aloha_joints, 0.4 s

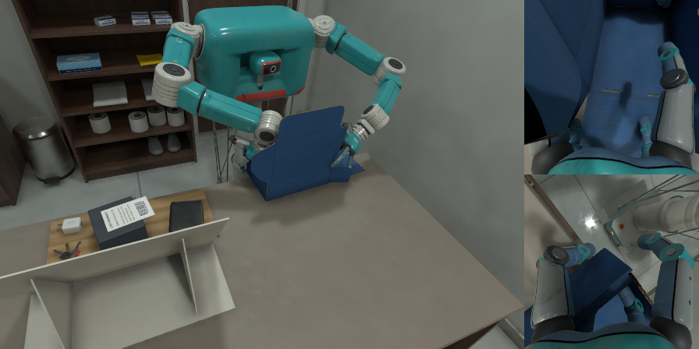R joints 84 40 -87 85 109 -87 -46, 424 -157 853, -37 -4 -93, -23 97 5, 17, tips 0 -35 123, 48 0 123, 0 -5 112, -7 0 123. L joints 61 48 -65 90 -69 41 -94, 516 76 873, 12 -78 -61, -63 -53 56, 126, tips 0 73 123, 64 0 123, 0 -76 122, -70 0 123. Torso joints 410. Base. Camera 1187 -490 1531, -68 33 -65, 39 92 6
[1.059, 0.844, -1.139, 1.564, -1.201, 0.711, -1.639, 1.00, 0.000, 0.073, 0.123, 0.064, 0.000, 0.123, 0.000, -0.076, 0.122, -0.070, 0.000, 0.123, 1.464, 0.700, -1.526, 1.479, 1.900, -1.513, -0.800, 0.13, 0.000, -0.035, 0.123, 0.048, 0.000, 0.123, 0.000, -0.005, 0.112, -0.007, 0.000, 0.123, 0.410, 0.000, 0.000, 0.000]

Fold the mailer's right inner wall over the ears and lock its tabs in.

[1.034, 0.829, -1.133, 1.541, -1.186, 0.718, -1.683, 1.00, 0.000, 0.073, 0.123, 0.060, 0.000, 0.124, 0.001, -0.078, 0.121, -0.076, 0.001, 0.121, 1.463, 0.698, -1.525, 1.473, 1.902, -1.515, -0.804, 0.00, 0.000, -0.036, 0.123, 0.049, 0.000, 0.124, 0.000, -0.013, 0.107, -0.007, 0.000, 0.123, 0.409, 0.000, 0.000, 0.000]
